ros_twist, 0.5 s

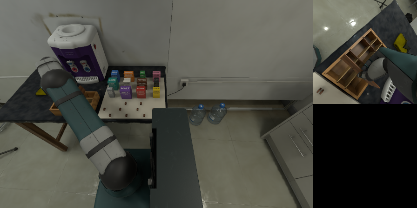R 465 -483 881, -56 -6 -82, 82 0 -57, 0, tips 15 32 125, 19 45 116, 5 46 114. Base. Head -90 52. Camera -60 98 1533, 0 -61 -79, -100 0 0

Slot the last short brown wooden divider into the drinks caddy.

twist: {linear: {x: 0.003, y: -0.002, z: -0.022}, angular: {x: 0.02, y: 0.02, z: 0.04}}
gripper: {position: 0.000}
thumb: {thumb_x: 0.000, thumb_y: 0.000, thumb_z: 0.000}
index: {index_x: 0.000, index_y: 0.000, index_z: 0.000}
middle: {middle_x: 0.000, middle_y: 0.000, middle_z: 0.000}
cmd_vel: {linear: {x: 0.000, y: 0.000}, angular: {z: 0.000}}
head: {pan: 0.00, tilt: 0.00}
